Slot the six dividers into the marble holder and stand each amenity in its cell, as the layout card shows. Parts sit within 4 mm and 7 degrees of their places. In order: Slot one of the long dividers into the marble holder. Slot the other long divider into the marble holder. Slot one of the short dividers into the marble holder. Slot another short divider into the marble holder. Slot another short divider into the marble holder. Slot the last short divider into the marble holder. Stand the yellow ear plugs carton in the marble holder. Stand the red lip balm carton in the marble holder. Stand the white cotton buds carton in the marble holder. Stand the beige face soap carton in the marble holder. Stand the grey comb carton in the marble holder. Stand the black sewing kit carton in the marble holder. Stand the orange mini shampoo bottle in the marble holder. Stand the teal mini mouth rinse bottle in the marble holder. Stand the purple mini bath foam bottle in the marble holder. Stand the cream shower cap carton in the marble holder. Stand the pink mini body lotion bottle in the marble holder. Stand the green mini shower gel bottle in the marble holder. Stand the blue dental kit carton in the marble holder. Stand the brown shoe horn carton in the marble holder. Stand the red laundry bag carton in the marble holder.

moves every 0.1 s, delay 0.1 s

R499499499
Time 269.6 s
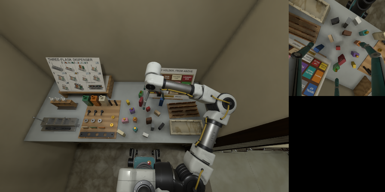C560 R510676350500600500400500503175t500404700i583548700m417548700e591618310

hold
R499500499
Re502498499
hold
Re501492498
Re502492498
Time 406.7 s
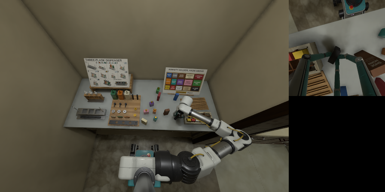C560 R578756346500600500430500572014t500474700i505504700m495504700e636671276

R512437497
R525428495500504500500
R540429492499508499500
R556439490499515499500
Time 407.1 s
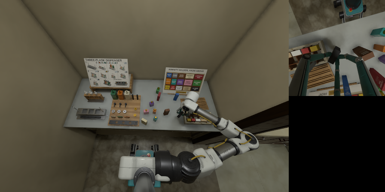C560 R584736346500600501432499573014t500474700i505504700m495504700e638664273

R568452488499519499500
R577468487499524500500
R582480486499526500500
R585489486499527499500
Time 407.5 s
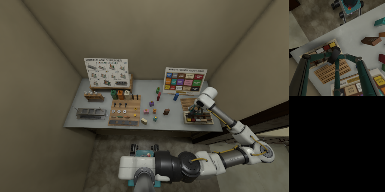C560 R606722342500600500450500587014t500474700i505504700m495504700e642656260

R586495485498527499500
R586497486499527499500
R584501486499527499500
R576513487499524499500
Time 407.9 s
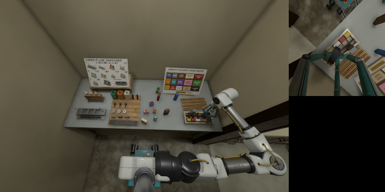C560 R635720338499600498479502598014t500474700i505504700m495504700e643651249

R564529488499521499500
R542546492499515499500
R522555495500510498500
R508549497
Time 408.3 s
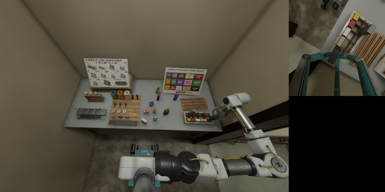C560 R655731335499600497502503600014t500474700i505504700m495504700e643650246

R501536499
R499519499
hold
hold
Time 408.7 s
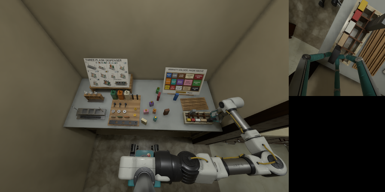C560 R656743335500600497505503600014t500474700i505504700m495504700e643652247

hold
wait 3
R498502498
R498504498501500500500
R497506499
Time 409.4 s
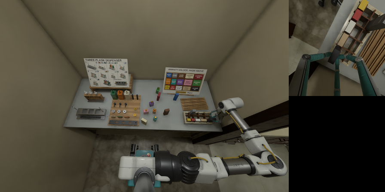C560 R656744335500600497505503600014t500474700i505504700m495504700e643652247

R496506501
R496505502
R496505502
R498505501
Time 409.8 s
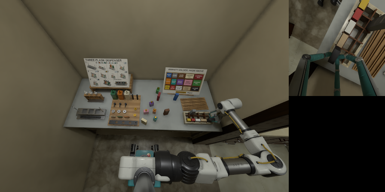C560 R655746335500600498505502600014t500474700i505504700m495504700e643652247

R498507500
R499511499
R500515498
R500516498
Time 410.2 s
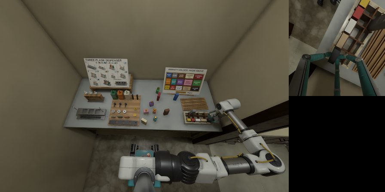C560 R655749336500600498505502600014t500474700i505504700m495504700e643653248

R500515497
R499510498
hold
hold
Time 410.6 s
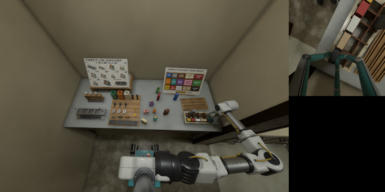C560 R655754335500600498505502600014t500474700i505504700m495504700e643654249

hold
Rt500488499i508505499m492505499
Rt500489499i507504498m493504498
Rt500488500i507504498m493504498
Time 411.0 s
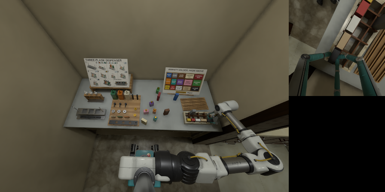C560 R655754335500600498505502600022t500468699i508506698m492506698e643654249

Rt500496501i508504501m492504501
Rt500502501i505502502m494502502
Rt500505500
hold
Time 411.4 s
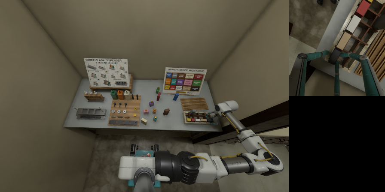C560 R655754335500600498505502600038t500463700i517510699m483510699e643654249

hold
Rt500501500
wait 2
R497485500t500506500i503502500m497501500
R494471500t500505500
R481453503t500505500i503501500m498501500
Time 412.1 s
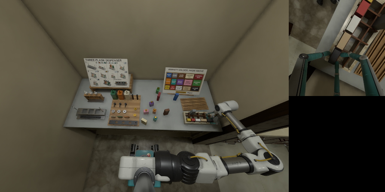C560 R655754335500600498505502600036t500468700i518511699m482510700e643654248

R465445505500501500500t500505500
R447448508500503500500t500503499i497498499m504498499
R433458511500505500500t500506498i491495497m509495497
R422472512500507500500t500501500i501501500m499501500
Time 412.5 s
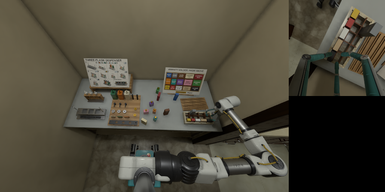C560 R646738337500600499506501600034t500475699i519511699m481511699e643651247

R418482514500509500500t500500501
R415490514500510500500i505503502
R415494514500511500500
R415497514500511501500e492519542
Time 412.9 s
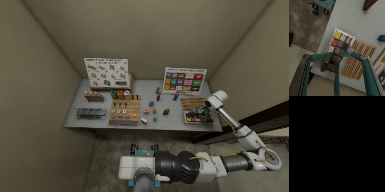C560 R620731342501600499515501599034t500476699i520512699m480511699e643655254

R415498514500511501500e489521546
R415499514500512501500e485520551
R414499514500512500500
R414499514500512500500
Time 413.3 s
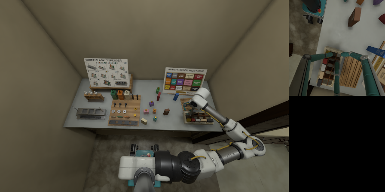C560 R592730347500600499528501596034t500476699i520512700m480512699e639662269

R414498514501511500500
R414500513501511500500
R415501513501511500500
R415505513500510500500e455520557
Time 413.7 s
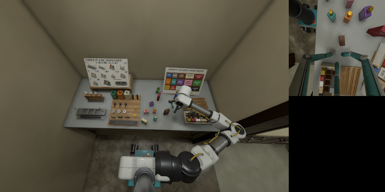C560 R564730351501600499540501592034t500476699i520512700m480512699e629670290

R417510514500509500500e451519553
R422521513501507500500e451521545
R431529511501506501500
R451533507
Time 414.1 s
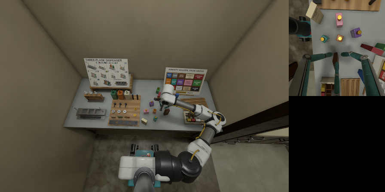C560 R537734356501600499550501587034t500476699i520512700m480512699e613677309

R472531503
R488521500
hold
R499503499
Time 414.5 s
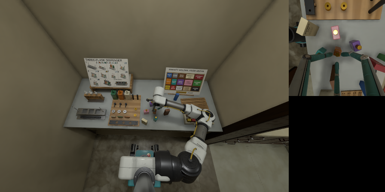C560 R525744358500600499553501585034t500476699i520512700m480512699e604684314

hold
hold
hold
hold
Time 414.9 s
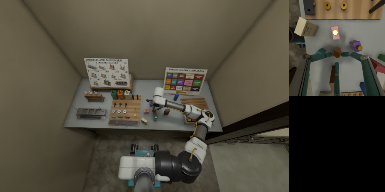C560 R525745358500600499552501585034t500476699i520512700m480512699e604685314

R498507500t500505500i495497500m504498500
R497515500501500499500
R497518500t500505500i495497500m504498500
R498513500t500505500i495497500m504498500
Rt500505500i495497500m504498500
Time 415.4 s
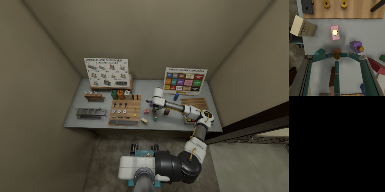C560 R525749358500600500552500585024t500482699i515509700m484510699e604686314

R499503499t500505500i495497500m504498500
Rt500505500i495497500m504497500
R499500499t500501500i497498499m501499500
Rt500508497i488493495m510494496
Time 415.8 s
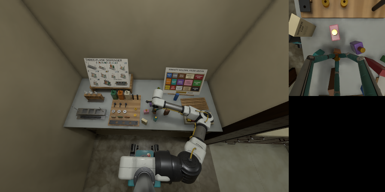C560 R525751359500600500552500585014t500487700i511507701m487508700e603687313

Rt500516493i479488490m520488491
Rt500521491i474485487m526485488
hold
Rt500512496i482488492m517489493
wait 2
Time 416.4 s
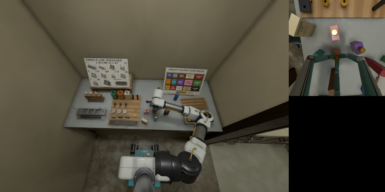C560 R525751359500600500552499585012t500488698i510506700m488507699e603687313

R500489499i482489492m518490493
R502478501500499500500
R512463507
R524455514499498500500
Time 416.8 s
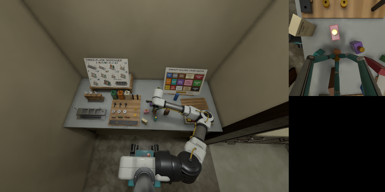C560 R525749359501600500552499585012t500488699i510506700m488507699e604686314

R541457524499498500500t500515494i479487490m520488491
R555466531498496500500t500517494i477486489m523487490
R564479535498495500500t500519493i474485487m525486488e525477486
R569488535498494500500
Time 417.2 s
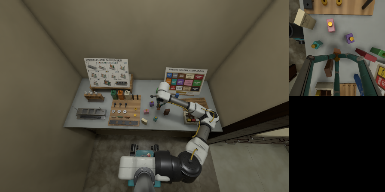C560 R537736366500600499550500587012t500488699i510506700m489507699e609679313

R572495529499494500500
R574497519499493500500
R576498503499493500500t500515494i478486489m521488490
R575498486498493499500t500512496i482489492m518490493
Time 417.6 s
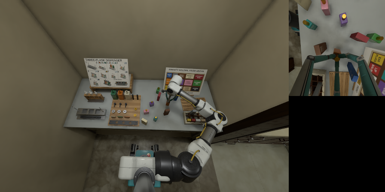C560 R560733376500600497544503590012t500488699i510506699m489507699e617673306

R569498468498493499500
R563498455498493499500
R556499445498493499500t500515495i479488490m520488491e538482439
R552500441498494499500t500517494i477486489m523487490
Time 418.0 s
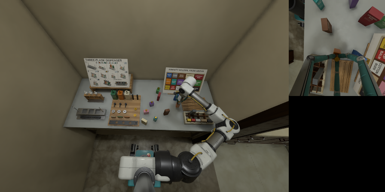C560 R584733368500600495536505593012t500488699i510506700m489507699e628670292

R545502443498495500500t500519493i474485487m525486488
R539503449499496500500
R528505462
R518506475t500518493
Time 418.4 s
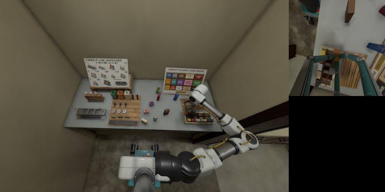C560 R600734350501600494530506595012t500488699i510506699m489507699e638663272

R508504487499500500500
hold
hold
hold
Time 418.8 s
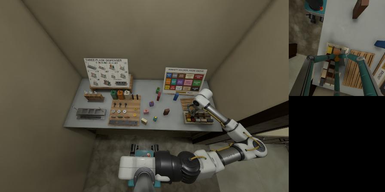C560 R605736344501600493529506595012t500488698i510506699m489507699e641661265

hold
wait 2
R499501499500499501500
R499503499
R500504499
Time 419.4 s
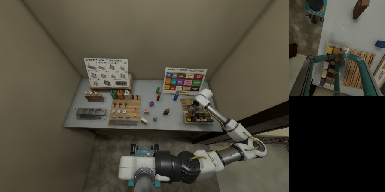C560 R605737344500600493529507595012t500488698i510506699m489507699e641661265

R499503500501500501500
R499501501
R499501501
R500501500501500500500
